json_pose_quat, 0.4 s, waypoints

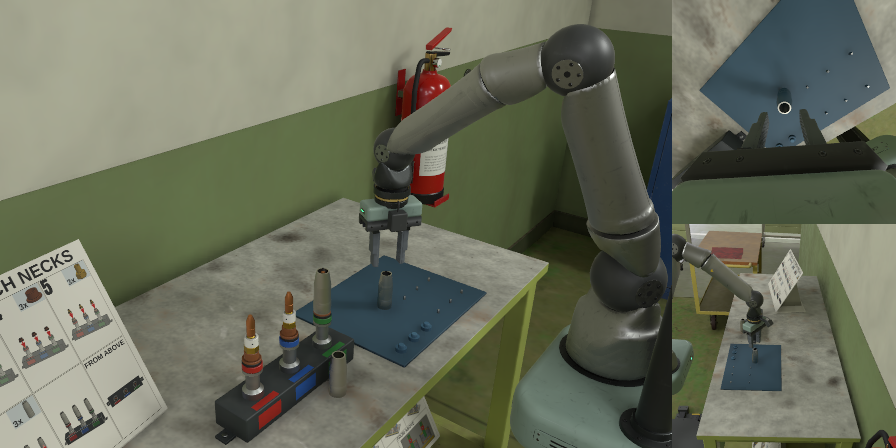R 456 84 939, 0 0 -100, -56 -83 0, 44. Base. Camera -137 1035 1525, 55 -72 -42, -79 -61 2
{"arm": {"position": [0.456, 0.084, 0.939], "rotation": [0.001, -0.956, 0.294, 0.001], "gripper": 0.044}, "base": [0.000, 0.000, 0.000]}

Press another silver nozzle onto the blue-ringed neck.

{"arm": {"position": [0.457, 0.081, 0.923], "rotation": [0.000, -0.956, 0.294, -0.001]}}
